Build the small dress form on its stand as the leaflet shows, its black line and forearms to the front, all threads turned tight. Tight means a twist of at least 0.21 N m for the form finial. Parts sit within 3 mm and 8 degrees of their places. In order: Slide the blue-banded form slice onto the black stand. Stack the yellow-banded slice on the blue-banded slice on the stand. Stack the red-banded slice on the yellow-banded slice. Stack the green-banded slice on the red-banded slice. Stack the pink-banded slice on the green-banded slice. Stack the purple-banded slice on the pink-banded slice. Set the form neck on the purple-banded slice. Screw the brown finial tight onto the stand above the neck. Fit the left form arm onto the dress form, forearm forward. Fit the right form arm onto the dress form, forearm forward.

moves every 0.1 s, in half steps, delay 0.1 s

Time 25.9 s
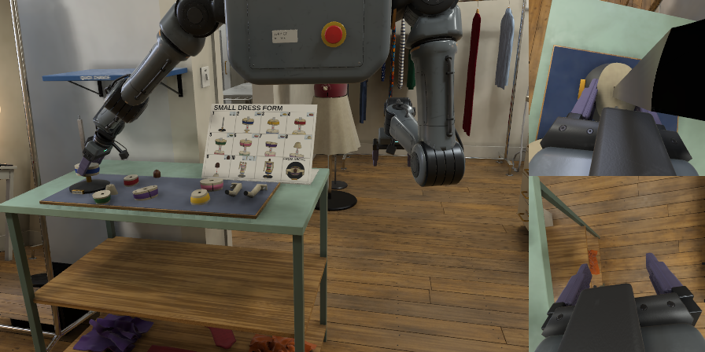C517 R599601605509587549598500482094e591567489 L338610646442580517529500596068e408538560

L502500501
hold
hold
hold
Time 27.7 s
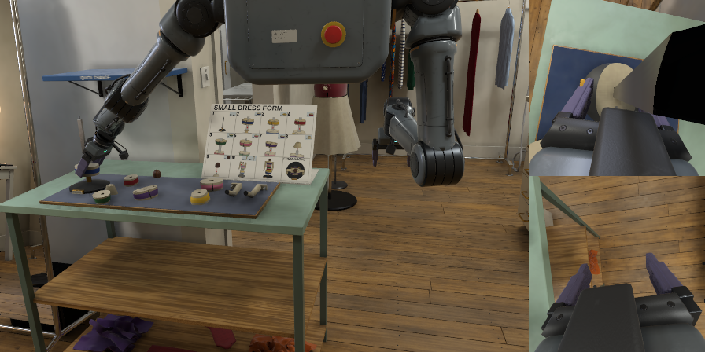C517 R599601604509587549598500482094e591567488 L338610646442580517529500596075e408538560

E628490
E604492
E577494
E546496
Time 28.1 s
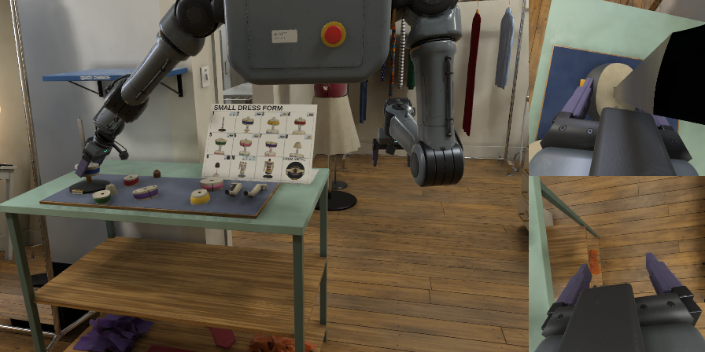C517 R599601604509587549598500482094e591567488 L338610646442580517529500596075e408538560

hold
hold
hold
hold
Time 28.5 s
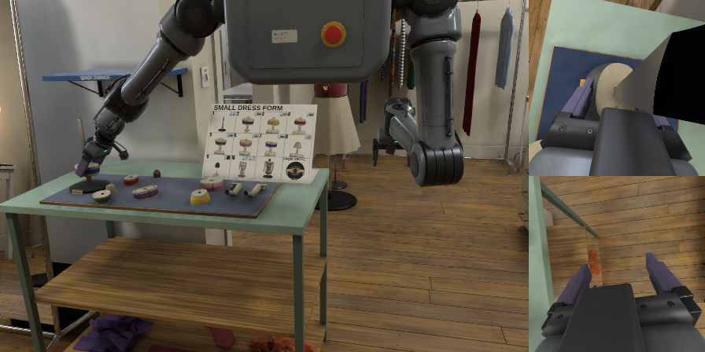C517 R599601604509587549598500482094e591567488 L338610646442580517529500596075e408538560

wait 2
L509488497
L523474495e489504469
L550458486500506500500e486512439
L574444473500514500500
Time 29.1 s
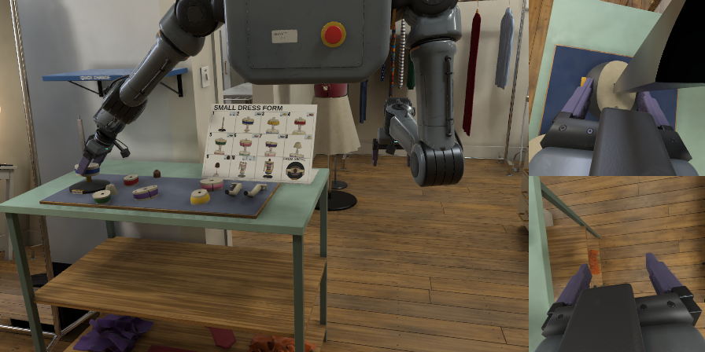C517 R599601605509587549598500482094e591567488 L341608645442580517529500596075e407538557

L591456460500526500500
L600476454501536499505
L601494453501540499500
L601504453501542499500e506504403
